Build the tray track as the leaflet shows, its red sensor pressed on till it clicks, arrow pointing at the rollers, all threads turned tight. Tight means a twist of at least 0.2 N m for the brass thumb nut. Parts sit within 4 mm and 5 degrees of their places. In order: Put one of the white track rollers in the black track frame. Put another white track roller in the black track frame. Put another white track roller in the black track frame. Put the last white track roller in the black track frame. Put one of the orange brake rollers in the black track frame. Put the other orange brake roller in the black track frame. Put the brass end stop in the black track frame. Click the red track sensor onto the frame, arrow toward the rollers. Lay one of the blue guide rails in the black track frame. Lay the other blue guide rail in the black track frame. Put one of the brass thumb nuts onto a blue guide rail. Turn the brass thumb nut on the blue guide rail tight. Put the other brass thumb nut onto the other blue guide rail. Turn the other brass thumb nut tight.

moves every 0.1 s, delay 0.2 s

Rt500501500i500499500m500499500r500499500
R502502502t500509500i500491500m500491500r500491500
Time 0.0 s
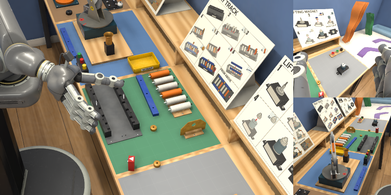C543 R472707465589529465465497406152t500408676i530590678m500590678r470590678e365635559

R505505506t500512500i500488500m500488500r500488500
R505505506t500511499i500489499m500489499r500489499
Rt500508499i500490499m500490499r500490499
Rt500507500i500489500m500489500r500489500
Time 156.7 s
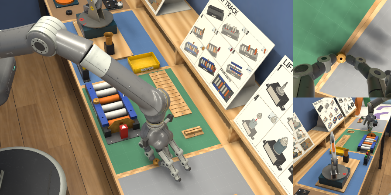C543 R512801490507600494581491442020t500475675i530613667m500518678r470612667e423684520

R486484528491469488500i500492505r500492505
R488489527490469489500i500492504r500492505
R488491525489469491500i500495502r500492504
R488491524488469493500
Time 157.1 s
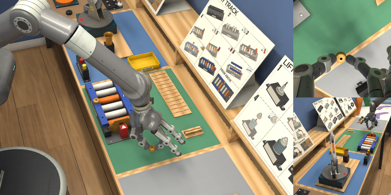C543 R507793501526596490595472484020t500475675i530603673m500518678r470603672e410666523

R489491524488468495500i500496502
R490492524487467498500r500497501
R490493523487467501500
R490493524487467503500
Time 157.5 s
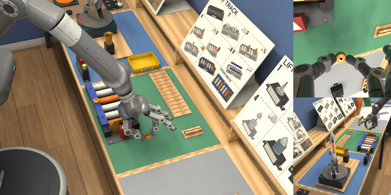C543 R503789512541590489586465536020t500475675i530598675m500518678r470596676e402658527

R490493522486467504500
R491494522486467504500e491495497
R491495522486467503500e491495496
R491495522486467503500
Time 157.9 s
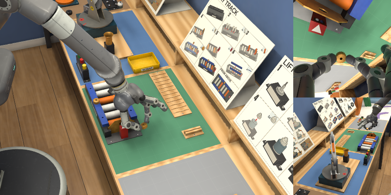C543 R499786521543590491561478576020t500475675i530595676m500518678r470594676e399655528

R490495523487467503500
R490495523487466503500
R490495523486466503500
R491495523487466503500
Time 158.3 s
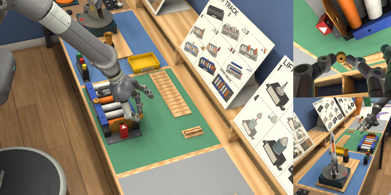C543 R495784532542590494515500599020t500475675i530595676m500518678r470594676e395653527

R490496525487466503500
R490497523488467505500e498502490
R491497524489468508500e503508482
R492497522491469511500e508512481
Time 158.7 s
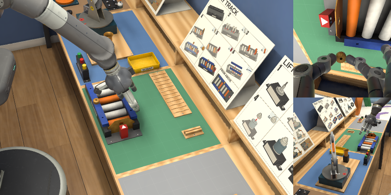C543 R490782542541591497463520591020t500475675i530595676m500518678r470594676e392651526

R493497522493470514500
R493498523494472516500
R494500524495473517500
R493502526497473517500e528526495
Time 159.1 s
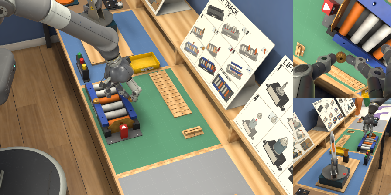C543 R486781553524597500419520554020t500475675i530595676m500518678r470594676e397658518

R492504528498472517500e530527499
R492509526499475515500
R493516522500481510500
R495516513501488504500
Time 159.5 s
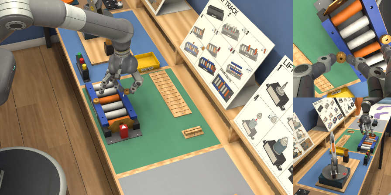C543 R482782565500600500401500515020t500475675i530595677m500518678r470594676e409668518

R498508505
R499502501500499500500
hold
hold
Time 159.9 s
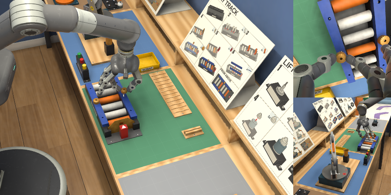C543 R480787569493600500400493500020t500475675i530595677m500518678r470594676e413672519

R499504499
R498509499
R498511500
R499509500
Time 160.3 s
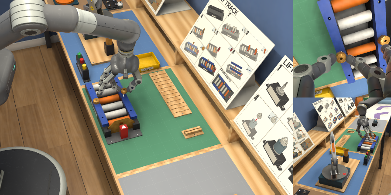C543 R480788569493600500400493499020t500475675i530595677m500518678r470594676e414672519

R500505500
hold
hold
R500500500500512500500
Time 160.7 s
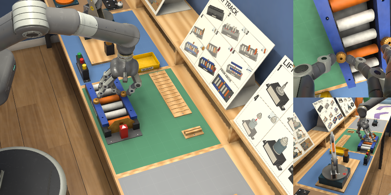C543 R479791569493600500400493500020t500475675i530595677m500518678r470594676e415673519

R500500500500525500500
R500500501500537500500e496488514
R500500501500546500500e493479528
R500500501500550500500e491478530
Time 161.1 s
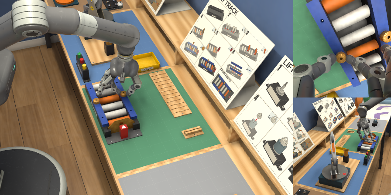C543 R479791569493600502403493525020t500475675i530595677m500518678r470594676e414671522

R500500501500551500500
R500500500500552500500
R501500501500551500500
R501500501500550500500
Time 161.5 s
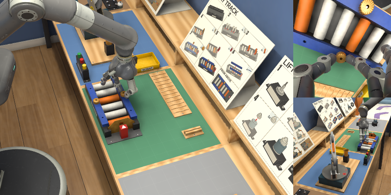C543 R479791570496600506448493585020t500475675i530595677m500518678r470594676e410663532

R501500500500550500500
R501500500500550499500
R501500500500550499500
R501500500500550500500
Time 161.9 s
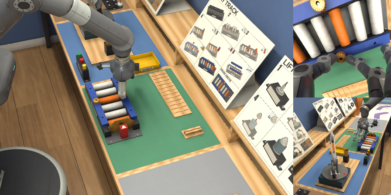C543 R480791570501600507523493597020t500475675i530595677m500518678r470594676e407659539

R501500500500550500500
R501500500500550500500
R501500500500550500500
R501500500500551500500
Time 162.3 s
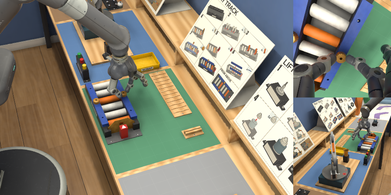C543 R480791570505600505579493561020t500475675i530595677m500518678r470594676e406657546

R501500500500551500500
R500500499499552500500
R500500499499552500500
R500500499500552500500
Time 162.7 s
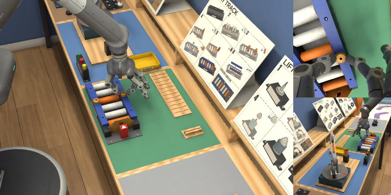C543 R480791569507600499597493478020t500475676i530595677m500518678r470594676e404655559

R500500499500553500500
R500501499499554500500
R500500500499555500500
R500500500500555500500
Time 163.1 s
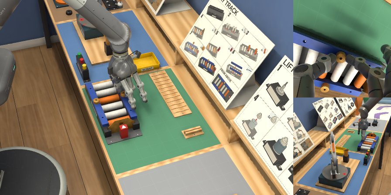C543 R480791569503600494550493414020t500475676i530595677m500518678r470594676e404657569

R499501500500555500500
R499500500499555500500
R500500500499555500500
R500501500500555500500e503508514
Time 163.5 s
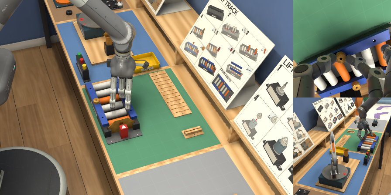C543 R480791569498600494478493403020t500475676i530595677m500518678r470594676e405659576

R500500500500555500500
R499500500500555500500
R499500501499549500500
R500500501500537500500
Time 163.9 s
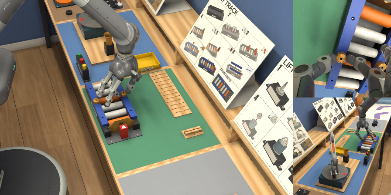C543 R479791569493600497408493462020t500475676i530595677m500518678r470594676e406664585

R500500500500523500500
R500500500500509500500
hold
hold
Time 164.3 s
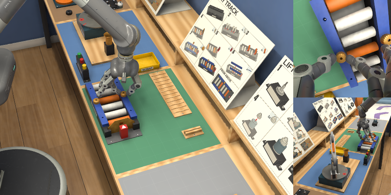C543 R479791569493600501401493510020t500475676i530595677m500518678r470594676e406666588

Rt500504499m500494498
R501499500500498500500t500501500m500499500
R501498500500496500500t500498500m500501500
R501499500500492500500t500497500m500502500
R500500500500482500500t500496500m500503500
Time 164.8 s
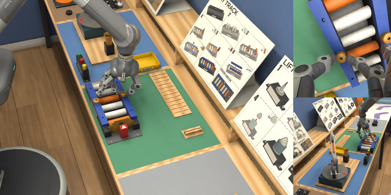C543 R480791569493600500401493508022t500475676i530595677m500520678r470594676e406666588

R500500500500471500500
R500500500500460500500t500499500m500502500
R500500500500450500500i500507497m500504500r500507497e498491483
R500500500500447500500i500517491r500516491
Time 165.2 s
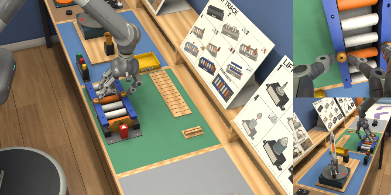C543 R480791569493600498404493474028t500471676i530595677m500522678r470594676e406664585

R500499499500446500500i500521487r500517491
R500499500500446500500i500518487r500516490
R500500500500446500500i500514489r500514490
R499500500501446500500i500510492r500513490
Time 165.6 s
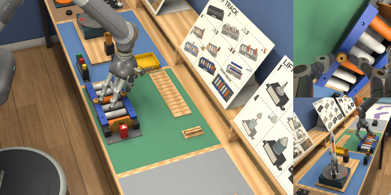C543 R480791569496600494445492417031t500471676i530609669m500526678r470607670e405661579

R499500500501446500500
R500499500500446500500
R500500500500446500500i500501499r500502498
R500500500500446500500
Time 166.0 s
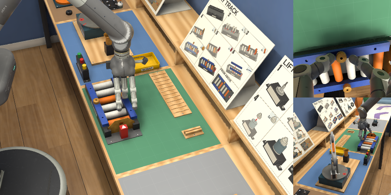C543 R480791569503600493535493407032t500471676i530624658m500526678r470623658e404657569

R500500499500447500500
R500500500500448500500
R500500500500448501500
R500500500501448501500
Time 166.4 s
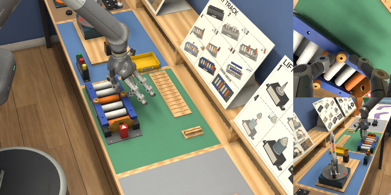C543 R480791569507600497593492463032t500471676i530624657m500526678r470624657e403655559

R500500499501449500500
R500500499500450500500
R500500500500450500500
R500500500500450501500
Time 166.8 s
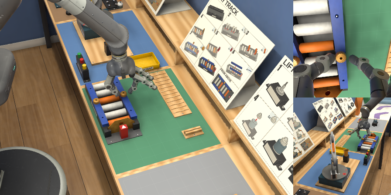C543 R480791569507600503591493540032t500471676i530624657m500526678r470624657e405656549

R500500499500450501500
R500500500501449500500e507509475
R500501500501449500500
R500500500500449500500
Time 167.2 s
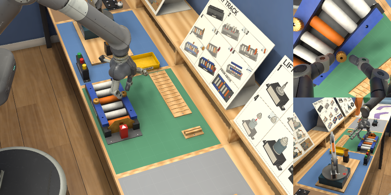C543 R480791569503600506545493589032t500471676i530624657m500526678r470624657e406658542

R500500501500449500500
R500500500500448500500
R500501499500448500500
R500501500500449500500
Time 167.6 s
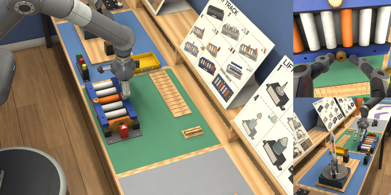C543 R480791570497600507459493591032t500471676i530624657m500526678r470624657e410663531

R500500501500449500500
R501500500499451500500
R501500500499460500500
R500500500500472501500
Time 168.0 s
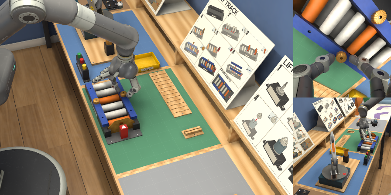C543 R480791569494600503406493534032t500471676i530624657m500526678r470624657e413667528

R499500500500486500500
R500500500
R500500500500500500500
R500500500
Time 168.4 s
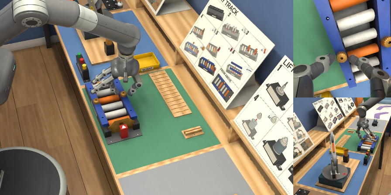C543 R480791569493600500400493499032t500471676i530624657m500526678r470624657e414668527

hold
Rt500505500m500494500
hold
Rt500505500m500494500
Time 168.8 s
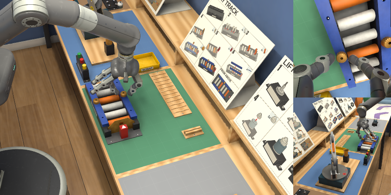C543 R480791569493600500400493499032t500471676i530624657m500526678r470624657e414668527

Rt500505500m500494500
Rt500501500m500498499
Rt500503499i500498502m500494498r500498502
R500500500500503500500t500505498i500493506m500492496r500494505
R500500500500513500500m500492497r500493506
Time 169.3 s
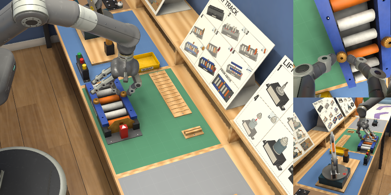C543 R480791569493600500400493499022t500475676i530624657m500521679r470624657e414668527

R499500500500525500500t500506498i500492506m500491497r500492506
R499500500500538500500i500492506m500492498r500492506
R500500500500548500500i500492506r500492506
R500500500500552500500i500492505r500492505
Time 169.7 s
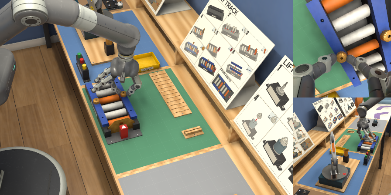C543 R480791569493600502404493527020t500476676i530616664m500520678r470617663e413667528

R499500500500553500500i500492505r500492505e494492506
R500500500500553500500i500494504r500492505
R500500500500552500500i500493504r500493504
R500500500500551500500r500494504
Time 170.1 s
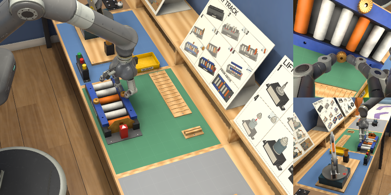C543 R480791569496600506453493588020t500476676i530607670m500520678r470607669e410663532

R500500500500551500500i500497501
R500500500500551500500i500498501
R500500500500550500500
R500500500500550500500
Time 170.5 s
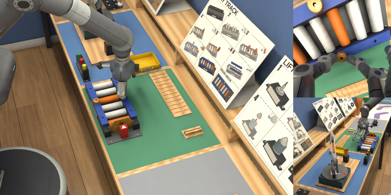C543 R480791569501600507529493595020t500476676i530601673m500520678r470601674e407659539

R500500500500550500500
R500500500500550500500
R500500500500550500500
R500500500499550500500
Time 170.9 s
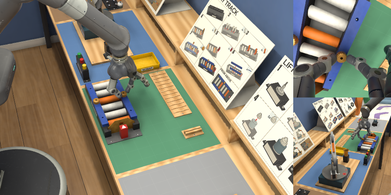C543 R480791569506600504588493548020t500476676i530601674m500520678r470600674e405656549

R500500500499551500500
R500500500500552500500
R500500500500552500500
R500500500499553500500
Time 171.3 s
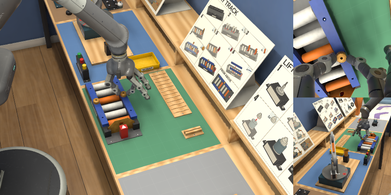C543 R480792569506600499596493472020t500476676i530600674m500520678r470600674e404655559

R500500500499554500500
R500500500500554500500
R500500500500555500500
R500500500499555500500
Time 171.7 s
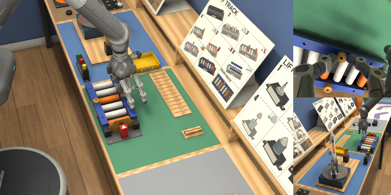C543 R480791569503600494544493411020t500476676i530600674m500520678r470600674e404657570

R500500500499555500500
R500500500500555500500e503508515
R500500500500555500500
R500500500500555500500
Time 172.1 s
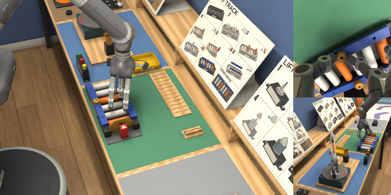C543 R480791569497600494462493408021t500476676i530600674m500520678r470600674e405660578

R500500500499555500500
R500500500499554500500
R500500500500545500500
R500500500500533500500
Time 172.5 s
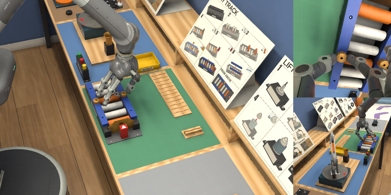C543 R480791569493600497406493468020t500476676i530600674m500520678r470600674e406664586

R500500500500519500500
hold
hold
Rt500505499m500493498
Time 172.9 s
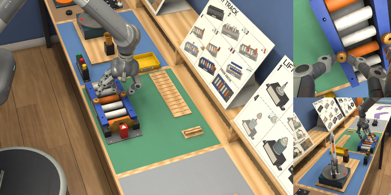C543 R480792569493600500401493511020t500476676i530600674m500520678r470600674e406666588

R499500500500497500500t500502499m500497499
R499499500500495500500t500499500m500501500
R500500500500492500500t500498500m500502500
R500500500500483500500t500497500m500503500
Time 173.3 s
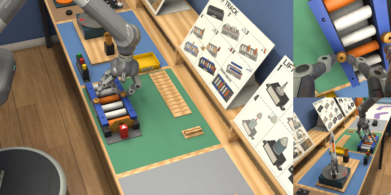C543 R480791569493600500401493507021t500475676i530600674m500520678r470600674e406666588

R500500500500472500500t500496500m500504500
R500500499500459500500t500496500i500510494m500506500r500510494e500492485
R500500499500450500500t500498500i500516490m500504500r500516490
R500499499500447500500i500516489r500516489
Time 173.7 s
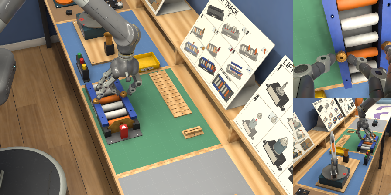C543 R480792569493600498404493474028t500472676i530601674m500523679r470600674e406664584

R499500500500446500500t500501500i500515489r500514490
R500500501500446500500i500510492r500510492
R500500500501446500500i500507494r500507494
R500499500501446500500r500503497
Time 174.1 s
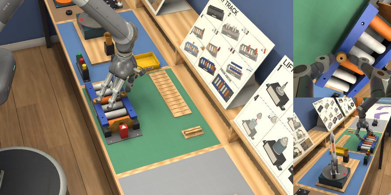C543 R480792569497600493454493412032t500471676i530619661m500526679r470619662e405660577

R500499500500446500500i500502498r500503497
R500500500500446500500r500503497
R500501500500446500500r500505496
R500499499501446500500
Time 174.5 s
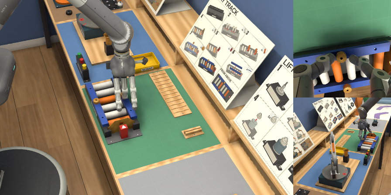C543 R480792569503600493535493407032t500471676i530624657m500526679r470621661e404657569

R499499500501447500500
R500500500500448500500
R500500500500448500500
R500500500500448500500
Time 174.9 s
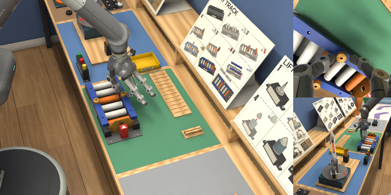C543 R480791569507600498592493463032t500471676i530624657m500526679r470625657e404655559

R500500499501449500500
R500500499501449501500
R500500499500449500500
R500501500500449500500e506508474
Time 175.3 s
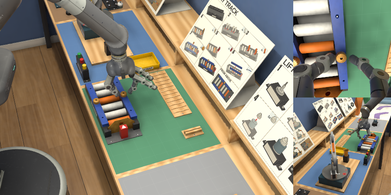C543 R480791569506600503591493541032t500471676i530624657m500526679r470625656e405656548

R500500500500449500500
R501500499500449500500
R500500500500448500500
R500500501500448501500
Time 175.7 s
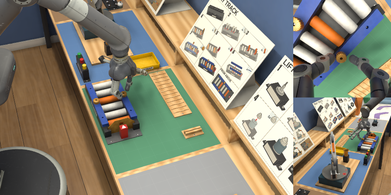C543 R480791569503600507535493593032t500471676i530624657m500526679r470625656e408659538

R500500500500449501500
R500501500500449500500
R500500500500449500500
R500500500500449500500
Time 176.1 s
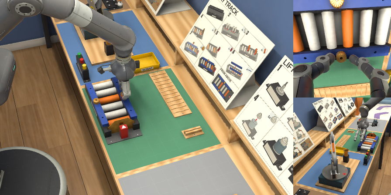C543 R480792569497600506466493594032t500471676i530624657m500526679r470625656e410663532

R500501500500449500500
R500501500500452500500
R500500500500461500500
R500500500500473500500
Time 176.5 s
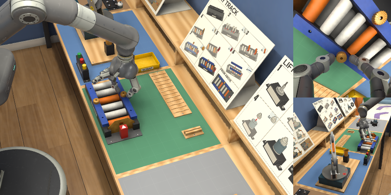C543 R480792569493600502406493533032t500471676i530624657m500526679r470625656e413668527

R500500501500487500500
hold
R500500500
hold
